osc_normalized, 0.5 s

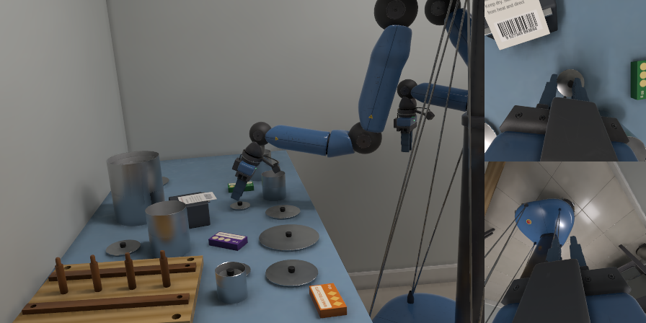R 193 -210 97, 0 0 -100, 5 -100 0, 21. L 544 396 55, 38 18 -91, 42 -91 -1, 32. Base. Camera -412 1532 574, 61 -75 -27, -79 -61 -8

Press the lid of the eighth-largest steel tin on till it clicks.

[0.000, 0.000, 0.000, 0.000, 0.000, 0.000, 0.56, 0.056, -0.076, -0.155, -0.008, -0.003, 0.000, 0.33, 0.000, 0.000, 0.000]
